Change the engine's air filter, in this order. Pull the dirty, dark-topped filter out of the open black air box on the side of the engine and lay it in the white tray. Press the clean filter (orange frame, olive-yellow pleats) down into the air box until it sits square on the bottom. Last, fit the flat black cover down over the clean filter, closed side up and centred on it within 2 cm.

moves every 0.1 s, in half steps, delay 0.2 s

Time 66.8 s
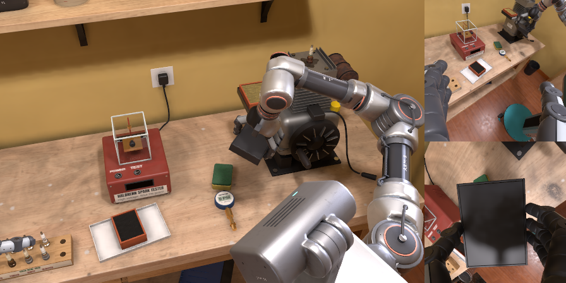C542 R525709478484594529586528457087t500445645i523549646m500550646r477550647e613680465 L399661367548548574587484454126t500576645i523426647m500426647r477426647e387704282

R499486511502494499500
R498472526503486497500
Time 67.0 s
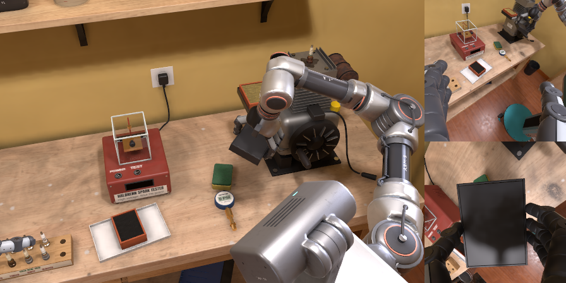C542 R525709478484594530586528457087t500445645i523549646m500550646r477550647e613680465 L399661367548548574587484454126t500576645i523426647m500426647r477426647e387704282

R496456547506478494500
R496446566508472491500
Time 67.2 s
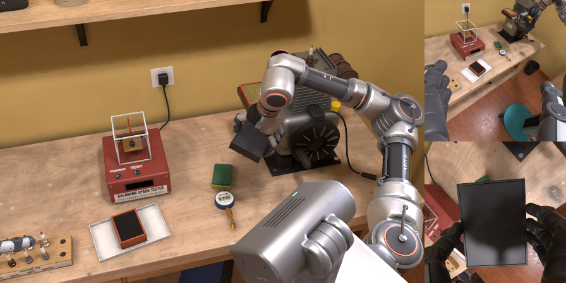C542 R525706481483594530588528462087t500445645i523549646m500550646r477550647e613679465 L400661366548548574587484454126t500576645i523426647m500426647r477426647e387704282

R500448580509470489500
R505456589508468487500
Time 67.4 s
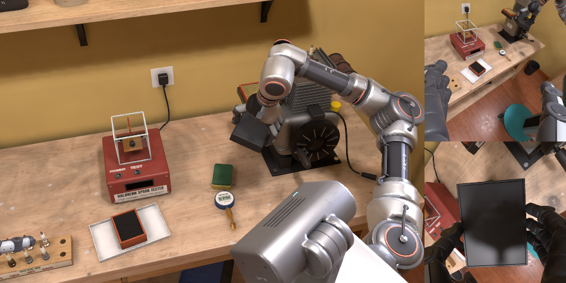C542 R524700488483594530593526472087t500445645i523549646m500550646r477550647e611677465 L400661366547548574587484454126t500576645i523426647m500426647r477426647e387704282

R509468596508466485500
R512482599507466483500
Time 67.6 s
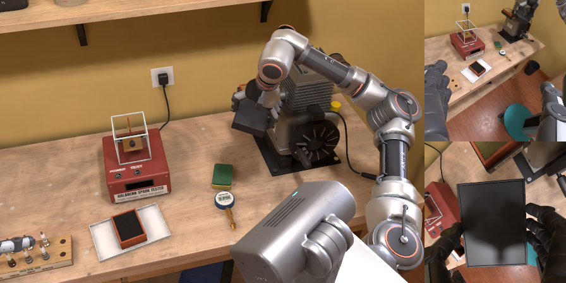C542 R525695498484594531596521485087t500445645i523549646m500550646r477550647e608674465 L399661366547548574587484454126t500576645i523426647m500426647r477426647e387704282

R515494602507468483500
R518504605505468482500
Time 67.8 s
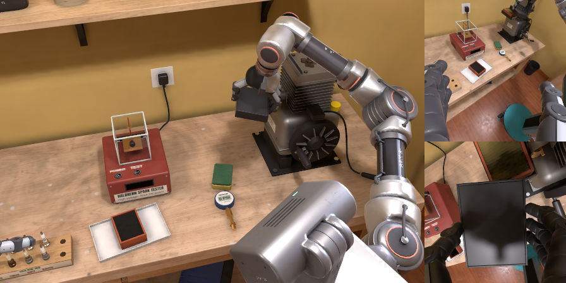C542 R526692509486594530599515498087t500445645i523549646m500550646r477550647e605673465 L400661366547548574587484454126t500576645i523426647m500426647r477426647e387704282

R519514601505470482500
R518520591506474486500
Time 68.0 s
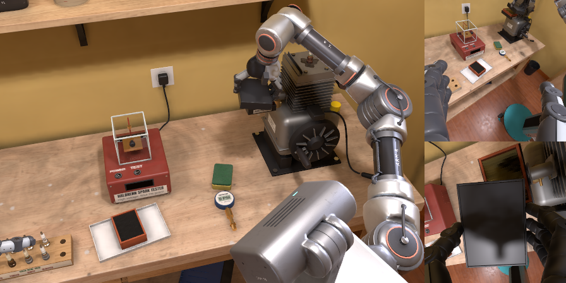C542 R528693520489595529599508511087t500445645i523549646m500550646r477550647e600672466 L400661366547548574587485454126t500576645i523426647m500426647r477426647e387704282

R512530559503482491500
R504536526503492495500
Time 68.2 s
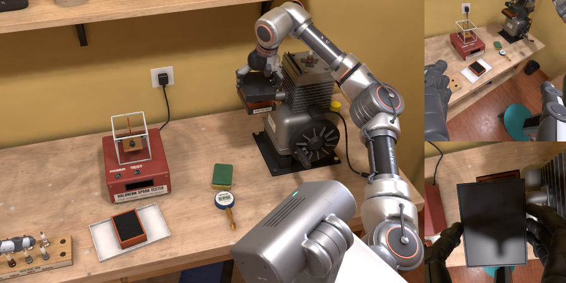C542 R530695530491595529598503521087t500445645i523549646m500550646r477550647e596672467 L399661367547548574587484454126t500576645i523426647m500426647r477426647e387703282

R502524508
hold
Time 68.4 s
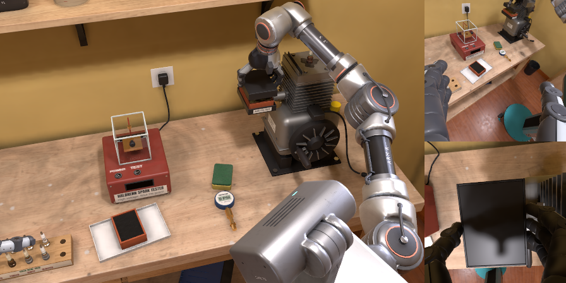C542 R531699534492595529597500525087t500445645i523549646m500550646r477550647e595673467 L399661367547548574587484454126t500576645i523426647m500426647r477426647e387704282

hold
hold
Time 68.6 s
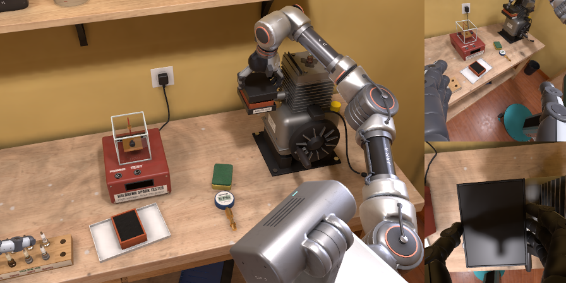C542 R531700534492595530597500525087t500445645i523549646m500550646r477550647e596674467 L400661367548548574587484454126t500576645i523426647m500426647r477426647e387704282

R500502500
R498506501
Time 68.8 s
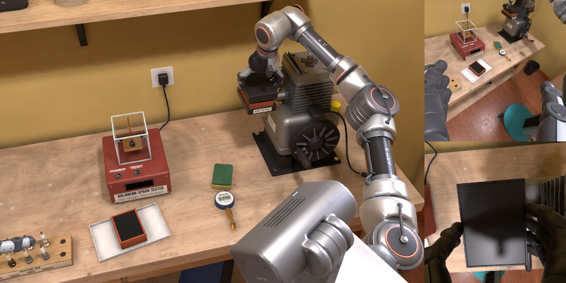C542 R531700534492595530597500525087t500445645i523549646m500550646r477550647e596674467 L399661366548548574587484454126t500576645i523426647m500426647r477426647e387704282

R497510499500502500500
R497512499
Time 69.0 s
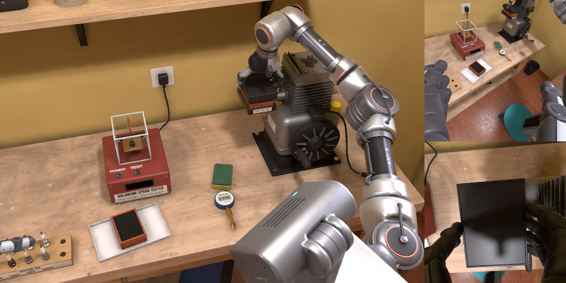C542 R531700534492595530597500525087t500445645i523549646m500550646r477550647e596674467 L399661367548548574587484454126t500576645i523426647m500426647r477426647e387704282

R500510500
R500510500
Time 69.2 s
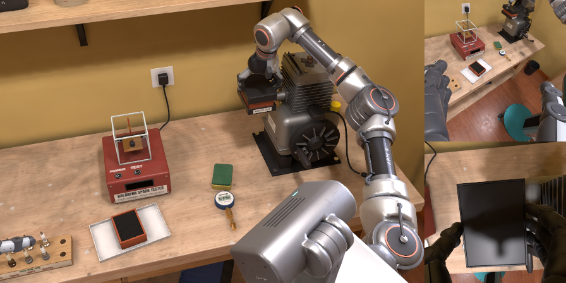C542 R531702534492595530597500524087t500445645i523549646m500550646r477550647e596675467 L399661367548548574587484454126t500576645i523426647m500426647r477426647e387704282

R500512500
R500510500
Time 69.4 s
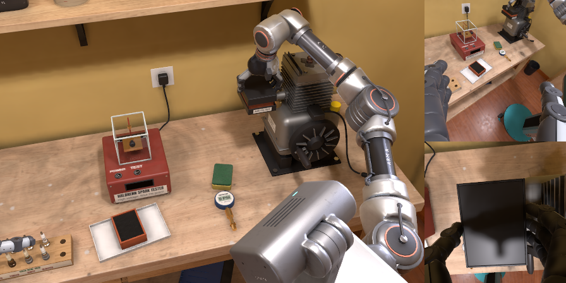C542 R531703534493595530597500524087t500445645i523549646m500550646r477550647e596675467 L399661366548548574587484454126t500576645i523426647m500426647r477426647e387704282

R500510500
R500510500
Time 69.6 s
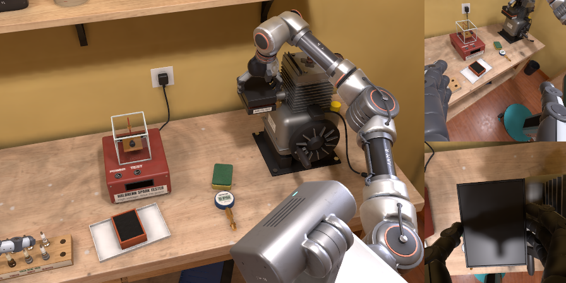C542 R531704534492595530597500524087t500445645i523549646m500550646r477550647e597676467 L399661367548548574587484454126t500576645i523426647m500426647r477426647e387704282

R500510500
R498510501
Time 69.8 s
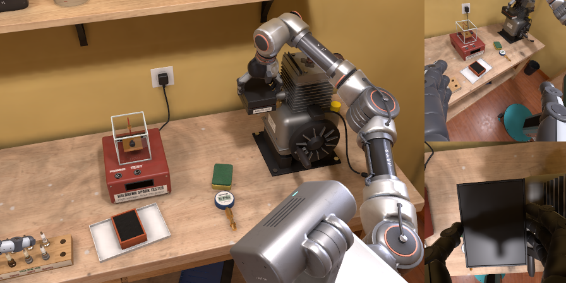C542 R531705534492595530597500524087t500445645i523549646m500550646r477550647e597677467 L400661366548548574587484454126t500576645i523426647m500426647r477426647e387704282

hold
R499502503500500500500
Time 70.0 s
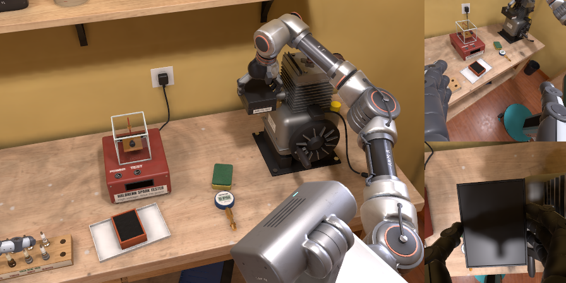C542 R531705534492595530597500524087t500445645i523550646m500550646r477550647e597677467 L400661366548548574587485454126t500576645i523426647m500426647r477426647e387703282

hold
R498502501
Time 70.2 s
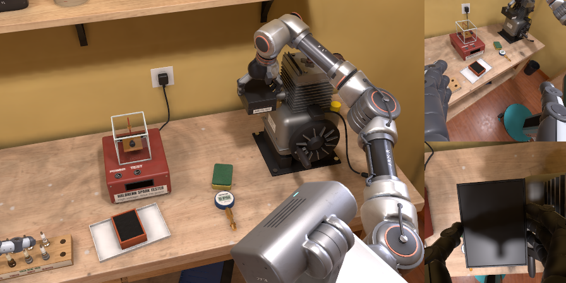C542 R531705534492595531597501524087t500445645i523550646m500550646r477550647e597677467 L400661366548548574587485454126t500576645i523426647m500426647r477426647e387704282

hold
hold
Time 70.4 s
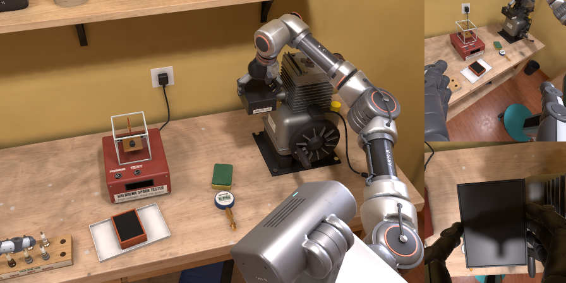C542 R531705534492595531597501524087t500445645i523550646m500550646r477550647e597677467 L400661366547548574587485454126t500576645i523426647m500426647r477426647e387704282

hold
Rt500515500
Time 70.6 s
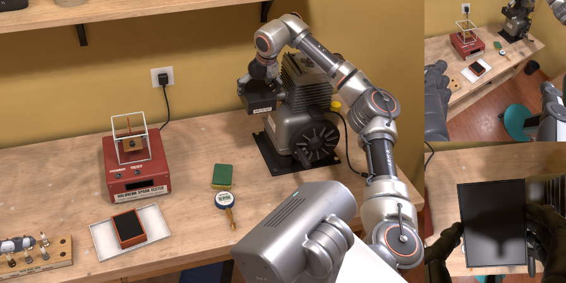C542 R531705534492595531597501524087t500445645i523550646m500550646r477550647e597677467 L400661366547548574587485454126t500576645i523426647m500426647r477426647e387704282

R498504501t500507500i500495500m500495500r500495500
Rt500499500i500501500m500501500r500501500
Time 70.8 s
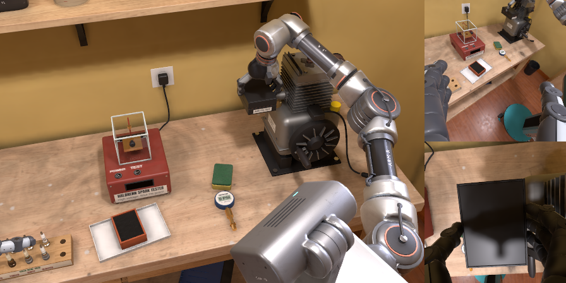C542 R531705534492595530597500524087t500445645i523550646m500550646r477550647e597677467 L400661366548548574587485454126t500576645i523426647m500426647r477426647e387704282

hold
Rt500499500i500502500m500502500r500502500
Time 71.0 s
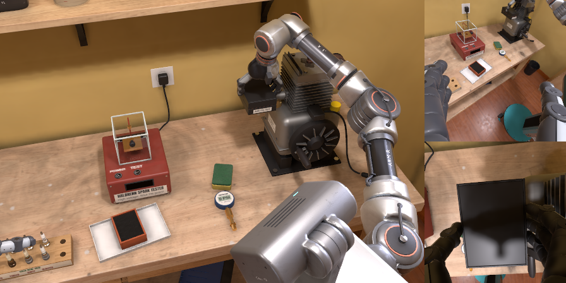C542 R531705534492595531597501524088t500444645i523550646m500550646r477550647e597677467 L400661366547548574587485454126t500576645i523426647m500426647r477426647e387704282

Rt500498500i500502500m500502500r500502500
R500496500t500497500i500503500m500503500r500503500
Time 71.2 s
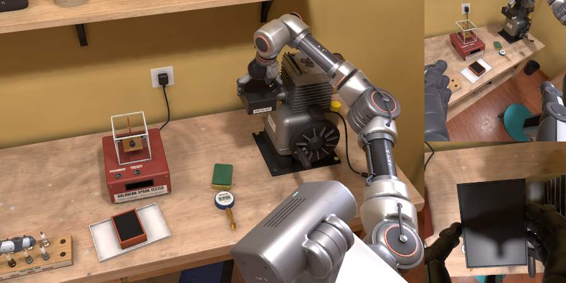C542 R531706534492595531597500524090t500444645i523552646m500552646r477552647e597677467 L400661366548548574587484454126t500576645i523426647m500426647r477426647e387704282

R500480500t500492500i500510500m500509500r500509500
R499462498t500490500i500513500m500513500r500513500
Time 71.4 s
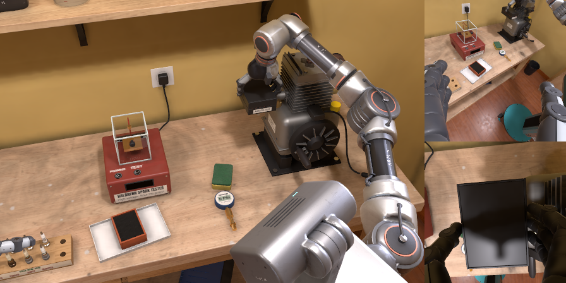C542 R531705534492595530597500524093t500443645i523553646m500553646r477553647e597677467 L399661366548548574587484454126t500576645i523426647m500426647r477426647e387704282

R500444479t500485500i500517500m500517500r500515500
R498436454501500502500t500488500i500509501m500510501r500514500
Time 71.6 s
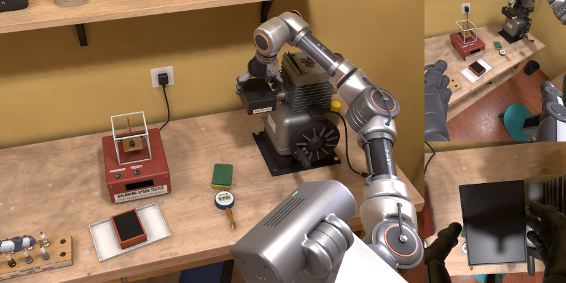C542 R531702534492595530597500524105t500438645i523560646m500560647r477560647e596675467 L400661367548548574587484454126t500576645i523426647m500426647r477426647e387704282

R497452425501500504500i500506501m500506501
R497474404499498504500t500496500i500504500m500504500
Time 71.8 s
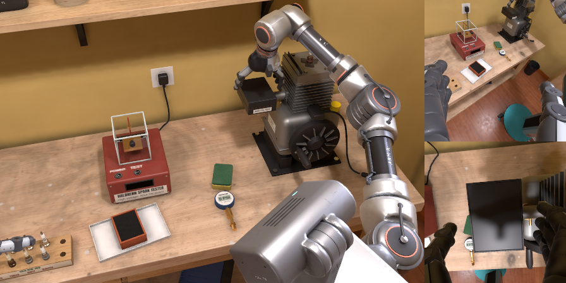C542 R530694529491595531597501524124t500429645i523570646m500570647r477570647e598672466 L399661367548548574587484454126t500576645i523426647m500426647r477426647e387704282

R499484398499498504500t500497500
R499486398499500504500t500498500
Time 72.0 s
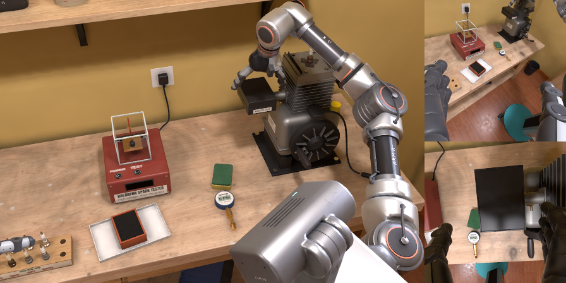C542 R530691518489594531597503525126t500426645i523572647m500572647r477574647e603672466 L399661366548548574587484454126t500576645i523426647m500426647r477426647e387704282

R497486398497500505500
R495486405497498505500
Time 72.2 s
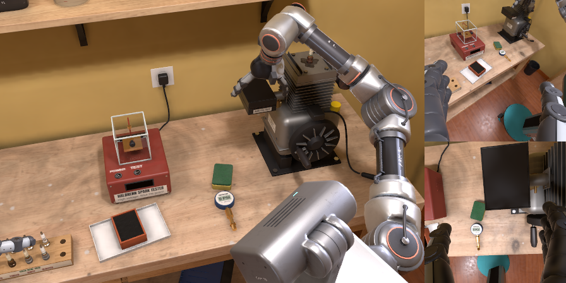C542 R530689504487594532597505525126t500424645i523574647m500574647r477574647e607672465 L400661367548548574587484454126t500576645i523426647m500426647r477426647e387704282

R498490427
R500494452e511488494
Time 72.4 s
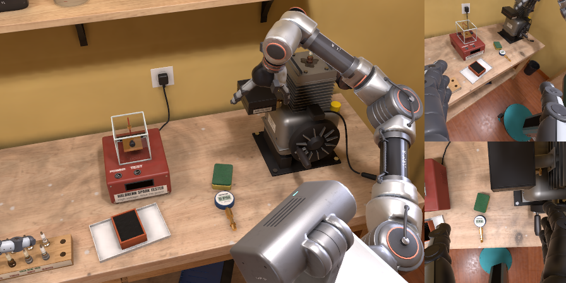C542 R529688496486594532597506525126t500424645i523574647m500574647r477574647e610672464 L399661366548548574587484454126t500576645i523426647m500426647r477426647e387704282

R499498477496500501500e509490495
R500500494e503494497
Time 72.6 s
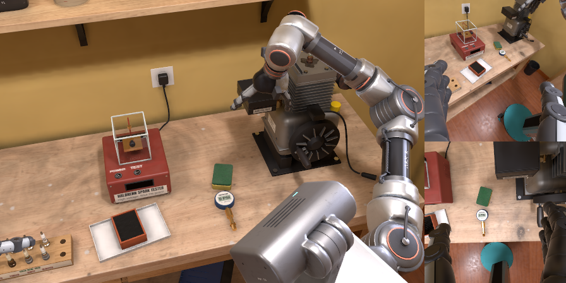C542 R529687490485594532597507525126t500424645i523574647m500574647r477574647e611671463 L399661366548548574587484454126t500576645i523426647m500426647r477426647e387703282

Re502500499
R500500500500500500500
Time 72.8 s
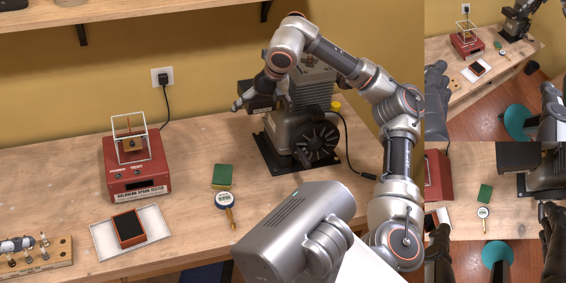C542 R529687489485594531597507525126t500424645i523574647m500574647r477574647e611670463 L400661366548548574587484454126t500576645i523426647m500426647r477426647e387704282

hold
R500500500
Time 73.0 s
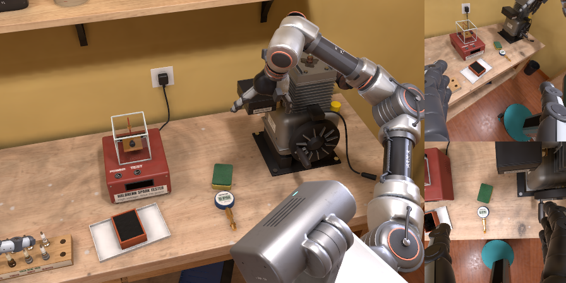C542 R529687489485594531597507525126t500424645i523574647m500574647r477574647e611670463 L399661367548548574587484454126t500576645i523426647m500426647r477426647e387703282

hold
hold
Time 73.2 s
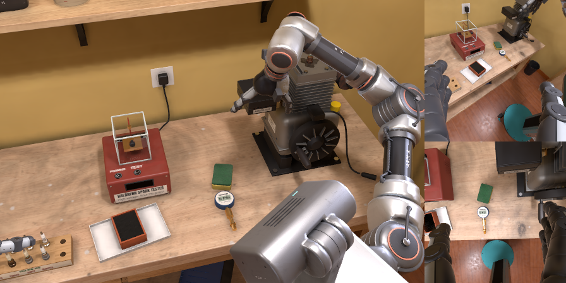C542 R529687489485594531597507525126t500424645i523574647m500574647r477574647e611670463 L399661366548548574587484454126t500576645i523426647m500426647r477426647e387703282

hold
hold
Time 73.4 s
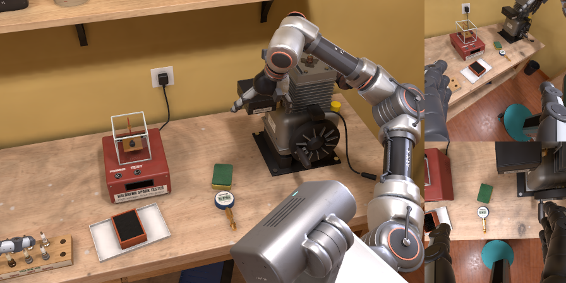C542 R529687489485594531597507525126t500424645i523574647m500574647r477574647e611670463 L399661366548548574587484454126t500576645i523426647m500426647r477426647e387703282

hold
hold
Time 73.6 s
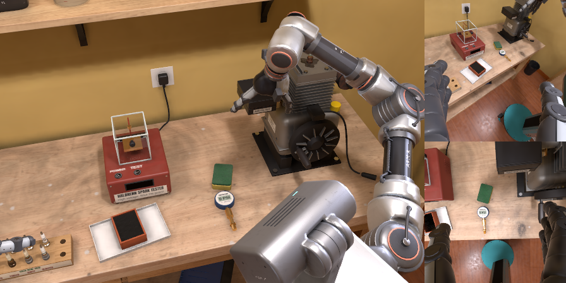C542 R529687489485594531597507525126t500424645i523574647m500574647r477574647e611670463 L399661367548548574587484454126t500576645i523426647m500426647r477426647e387703282

hold
hold
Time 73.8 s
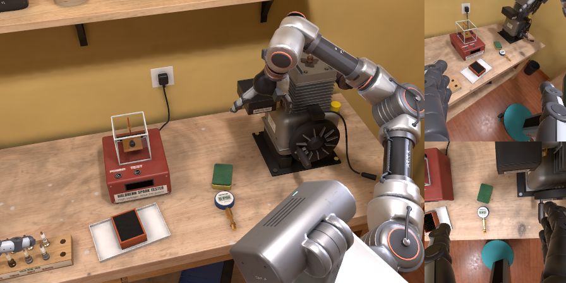C542 R529687489485594531597507525126t500424645i523574647m500574647r477574647e611670463 L399661366548548574587484454126t500576645i523426647m500426647r477426647e387703282

hold
hold
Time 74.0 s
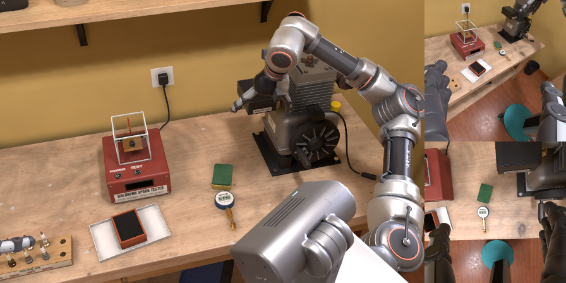C542 R529687489485594531597507525126t500424645i523574647m500574647r477574647e611670463 L399661366548548574587484454126t500576645i523426647m500426647r477426647e387703282

hold
hold
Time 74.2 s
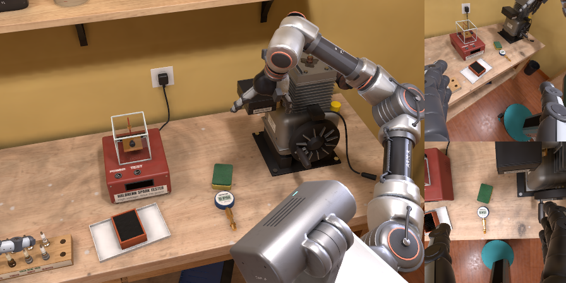C542 R529687489485594531597507525126t500424645i523574647m500574647r477574647e611670463 L399661366548548574587484454126t500576645i523426647m500426647r477426647e387703282

done
